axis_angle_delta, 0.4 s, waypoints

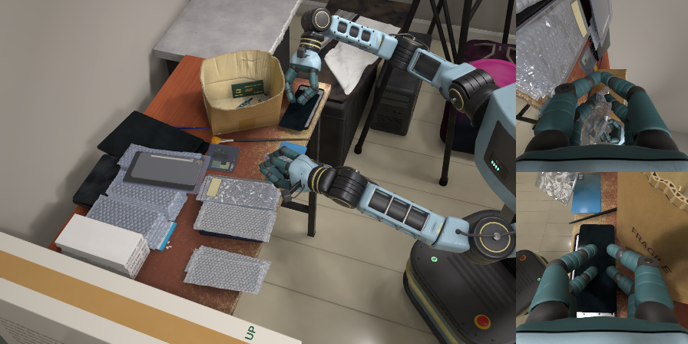R 455 -484 40, 54 54 -64, 71 -71 0, 12, tips 18 -14 131, 19 14 131, -19 14 131, -19 -14 131. L 646 -248 103, 45 -85 -28, 3 -29 96, 0, tips 19 4 132, 19 -7 133, -19 -8 134, -19 9 132. Camera 990 575 1127, -23 -61 -76, -91 41 -5

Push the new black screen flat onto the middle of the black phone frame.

right position: -1.2 -0.8 -0.2; rotation: 0.16 0.96 0.22 0.2; gripper: 1.2; thumb: 0.0 -0.1 0.0; index: 0.0 0.0 0.0; middle: 0.0 0.0 0.0; ring: 0.0 0.0 0.0
left position: 0.0 0.0 0.0; thumb: 0.0 -1.4 -0.7; index: 0.0 2.2 -1.2; middle: 0.0 2.3 -1.2; ring: 0.0 -2.0 -1.0
